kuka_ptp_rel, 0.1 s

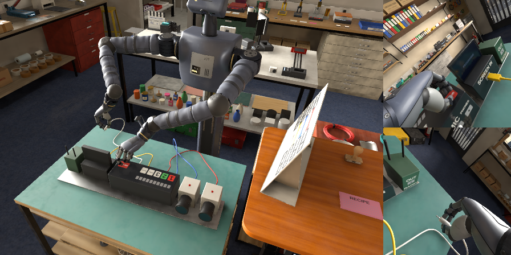R joints 83 69 -110 113 52 -80 125, 447 -386 114, -5 17 -98, 34 -92 -18, 8, tips 16 38 122, 23 62 124, 6 61 124, -10 43 56, -22 42 51. L joints 79 -1 -115 74 -163 48 -81, 614 -140 116, 32 -14 -94, -87 35 -35, 9, tips 16 -38 122, 24 -62 125, 6 -62 126, -10 -40 66, -21 -39 60. Torso joints 793. Base. Camera 1264 497 979, -72 -34 -60, -45 89 4

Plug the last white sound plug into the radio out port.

R: GRIP(0.0)
L: GRIP(50.7)
